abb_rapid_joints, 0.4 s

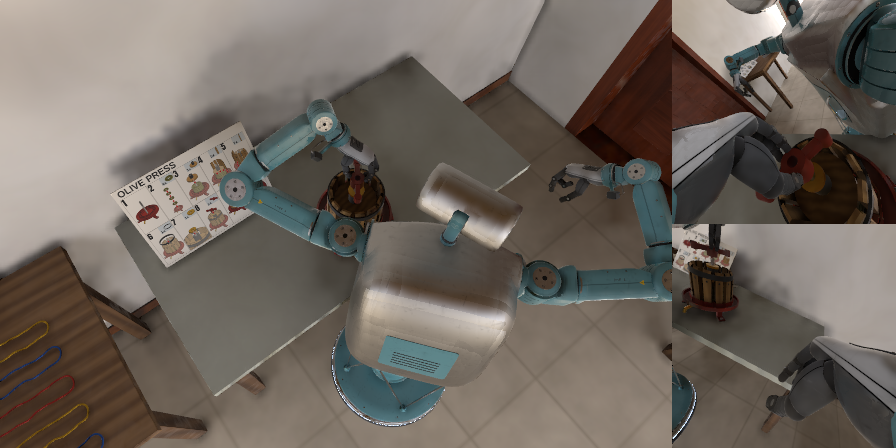R joints 113 81 -81 104 127 -77 -20, 461 -321 946, -26 22 -94, 64 77 1, 14, tips 15 26 124, 15 67 125, 6 44 74. L joints 127 83 -71 128 140 -87 -25, 325 256 1020, -9 -1 -100, -11 99 0, 31, tips 16 -24 124, 22 -71 125, 4 -68 125. Torso joints 146. Base. Camera -347 159 2107, 42 10 -90, 25 -97 1
T_ROB_R: MoveAbsJ [112.7,81.1,-81.0,103.8,126.7,-77.2,-19.7], vmax, fine, tool0;
T_ROB_R: g_MoveTo 14.0;
T_ROB_R: Set_thumb [15.3,26.4,124.1];
T_ROB_R: Set_index [15.2,67.0,125.2];
T_ROB_R: Set_middle [6.3,43.8,74.3];
T_ROB_L: MoveAbsJ [126.7,83.2,-71.1,127.9,140.1,-87.5,-24.7], vmax, fine, tool0;
T_ROB_L: g_MoveTo 30.8;
T_ROB_L: Set_thumb [15.8,-23.6,124.2];
T_ROB_L: Set_index [21.6,-71.2,125.5];
T_ROB_L: Set_middle [4.1,-67.6,124.7];
Set_torso [145.7];
Set_base [0.0,0.0,0.0];

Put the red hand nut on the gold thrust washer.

T_ROB_R: g_MoveTo 14.2;
T_ROB_R: Set_thumb [15.5,27.0,124.3];
T_ROB_R: Set_index [14.9,67.3,125.2];
T_ROB_R: Set_middle [6.3,43.8,74.7];
T_ROB_L: MoveAbsJ [124.3,83.8,-72.4,127.7,140.0,-86.6,-26.0], vmax, fine, tool0;
T_ROB_L: g_MoveTo 15.7;
T_ROB_L: Set_thumb [17.9,-42.2,119.1];
T_ROB_L: Set_index [20.6,-55.7,121.3];
T_ROB_L: Set_middle [4.4,-66.0,123.6];
Set_base [-0.1,0.0,0.0];
